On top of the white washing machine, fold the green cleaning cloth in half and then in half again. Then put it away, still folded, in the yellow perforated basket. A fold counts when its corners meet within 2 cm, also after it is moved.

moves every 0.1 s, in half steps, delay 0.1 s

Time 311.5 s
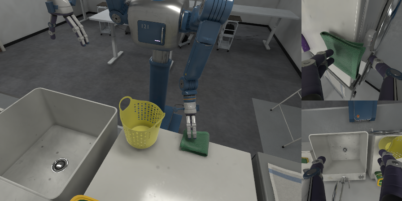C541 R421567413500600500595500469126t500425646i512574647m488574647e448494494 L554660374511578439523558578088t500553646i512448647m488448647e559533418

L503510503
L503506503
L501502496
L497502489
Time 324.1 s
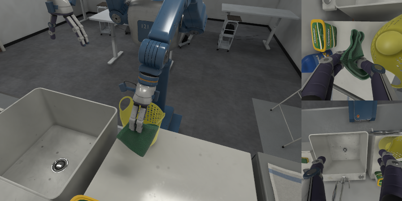C541 R421567413500600500595500469126t500425646i512574647m488574647e448494494 L492608339481592466523538590005t500512647i512490648m488490648e533521433

L482510518
L489504514501500501500
hold
hold
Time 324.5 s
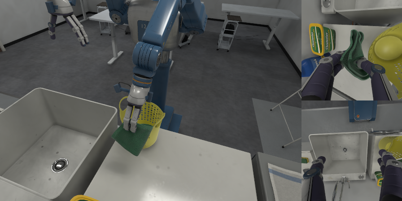C541 R421567413500600500595500469126t500425646i512574647m488574647e448494494 L488611341480592466522538590005t500512647i512490648m488490648e530522434

hold
hold
hold
L500496506
hold
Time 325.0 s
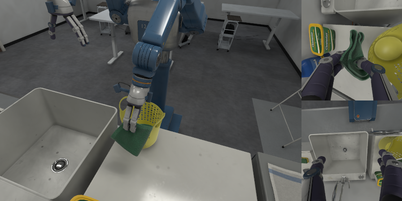C541 R421567413500600500595500469126t500425646i512574647m488574647e448494494 L487611341480592466522538590005t500512647i512490648m488490648e530522434

L500496506
hold
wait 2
L500506514501500501500
L500514523503500503500
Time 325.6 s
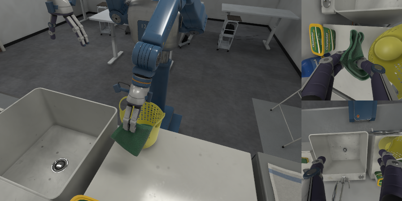C541 R421567413500600500595500469126t500425646i512574647m488574647e448494494 L487611341480592466522538590005t500512647i512490648m488490648e530522434

L501516530506502503500
L501512533506502503500
L504508535506502503500
L504506538504502504500
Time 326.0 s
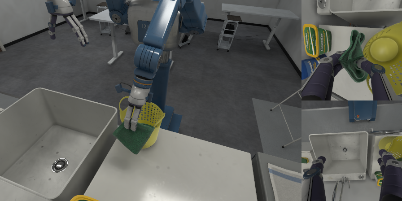C541 R421567412500600500595500469126t500425646i512574647m488574647e448494494 L487615346478593469522535591005t500512647i512490648m488490648e530521435

L504506538504502504500
L504506538503502503500
L504508538504502501500
L503510537
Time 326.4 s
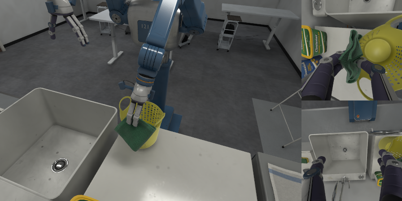C541 R421567413500600500595500469126t500425646i512574647m488574647e448494494 L488616352476593471522534592005t500512647i512490648m488490648e529518438

L503512537504500501500
L504514535506500500500
L504512530
L503512525
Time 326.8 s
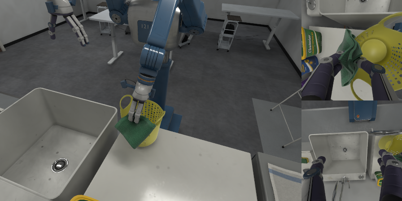C541 R421567413500600500595500469126t500425646i512574647m488574647e448494494 L489619358476594474522531593005t500512647i512490648m488490648e528516440

L501506518
hold
L500500508503500500500
hold
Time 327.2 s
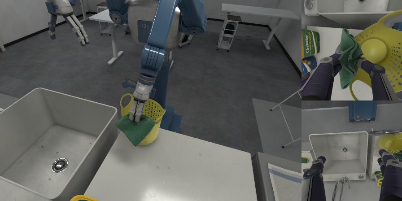C541 R421567413500600500595500469126t500425646i512574647m488574647e448494494 L490621360477594474522531593005t500512647i512490648m488490648e527516441

hold
hold
L499498507
hold
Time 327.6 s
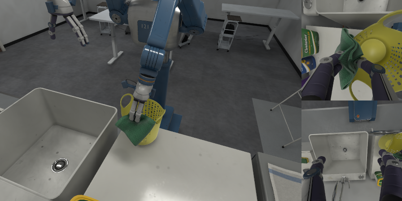C541 R421567413500600500595500469126t500425646i512574647m488574647e448494494 L490621360477594475522530593005t500512647i512490648m488490648e527516441

L497500508
hold
hold
L499498507
